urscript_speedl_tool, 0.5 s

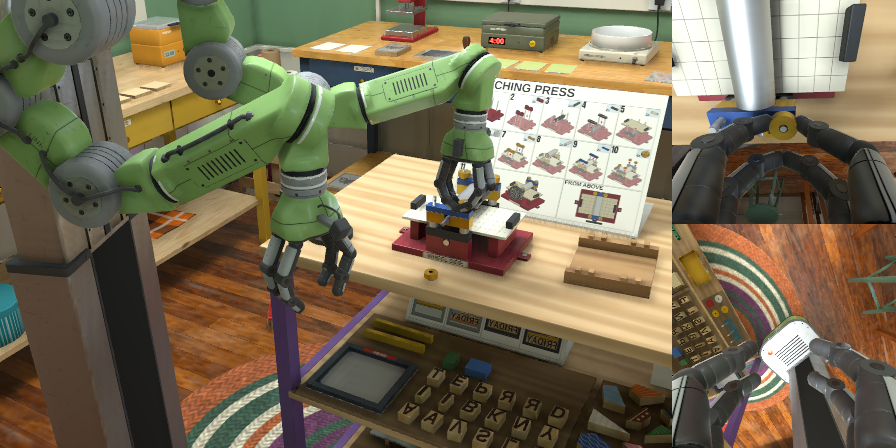R -55 518 873, 0 100 0, -81 0 -59, 48, tips 18 -32 146, 18 32 147, -18 32 146, -18 -32 147. L 216 581 1271, -7 99 -10, 82 0 -57, 18, tips 19 16 146, 18 -18 146, -18 -6 142, -18 5 142. Base. Camera 715, -2 43 90, 100 4 0

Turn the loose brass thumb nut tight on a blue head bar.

speedl(in_tool([0.000, 0.000, 0.000, 0.00, 0.00, 0.00]), a=5) # right
rq_move(158) # right
set_thumb([0.000, 0.000, 0.000]) # right
set_index([0.000, 0.000, 0.000]) # right
set_middle([0.000, 0.000, 0.000]) # right
set_ring([0.000, 0.000, 0.000]) # right
speedl(in_tool([0.017, -0.031, 0.000, 0.25, 0.01, 2.12]), a=5) # left
rq_move(249) # left
set_thumb([0.000, 0.000, 0.000]) # left
set_index([0.002, 0.003, -0.002]) # left
set_middle([0.000, 0.000, 0.000]) # left
set_ring([0.000, 0.000, 0.000]) # left
set_base([0.000, 0.000, 0.000])
